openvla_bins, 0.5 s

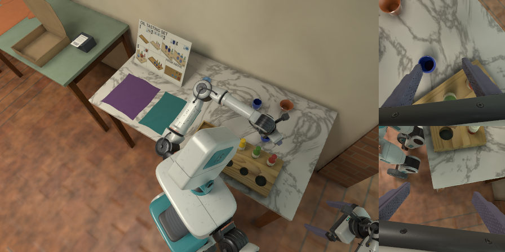R 518 356 940, -21 16 97, 78 -57 26, 128. L 420 51 1179, 44 24 86, 49 74 -46, 82. Base. Camera 1246, -6 -48 -87

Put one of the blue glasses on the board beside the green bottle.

128 128 128 128 128 128 255 130 120 195 100 83 152 163 128 128 128
